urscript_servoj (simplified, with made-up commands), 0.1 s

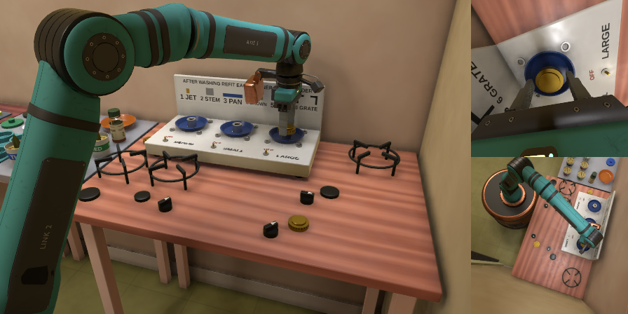R joints 4 24 80 0 76 -110, 886 -57 86, 0 1 -100, -96 -27 0, 63. Camera 45 -569 522, 67 56 -48, 63 -77 -2
servoj([0.0711, 0.4130, 1.3959, 0.0061, 1.3291, -1.9174])
rq_move(109)

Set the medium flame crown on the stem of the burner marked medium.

servoj([0.0721, 0.4072, 1.3814, 0.0061, 1.3489, -1.9183])
